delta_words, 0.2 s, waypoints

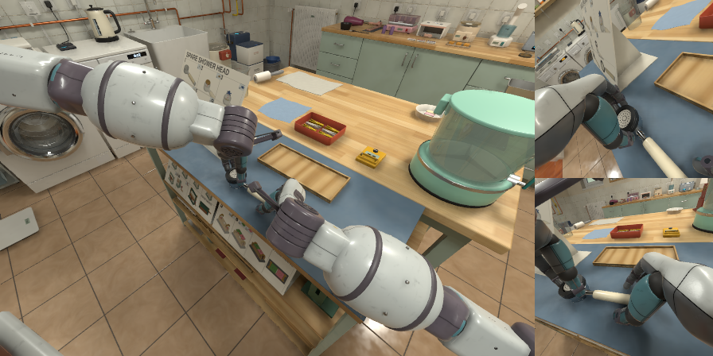R 7 494 411, -48 77 42, 66 0 75, 33, tips 21 20 153, 22 93 154, 9 54 93. L -101 468 499, 0 100 0, 47 0 -88, 58, tips 21 -19 153, 33 -98 154, 9 -97 155. Base. Head 24 44. Camera 513, 0 70 71, 100 0 0

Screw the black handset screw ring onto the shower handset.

R up 2 near 1 tipaway 0 close 14t500511500i501489500m500500500 L left 1 down 1 away 2 cw 12 close 14t501486499i499508499m500506499 B500500500 E500500
